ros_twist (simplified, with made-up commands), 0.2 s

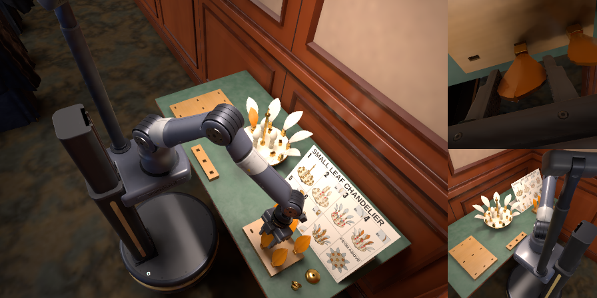R 285 -476 74, -29 0 -96, -1 -100 0, 48. Base. Camera -55 -752 1096, 31 55 -78, 88 -48 1

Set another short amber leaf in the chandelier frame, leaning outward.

twist: {linear: {x: 0.004, y: 0.002, z: 0.148}, angular: {x: 0.00, y: 0.00, z: 0.00}}
gripper: {position: 0.030}
cmd_vel: {linear: {x: 0.000, y: 0.000}, angular: {z: 0.00}}
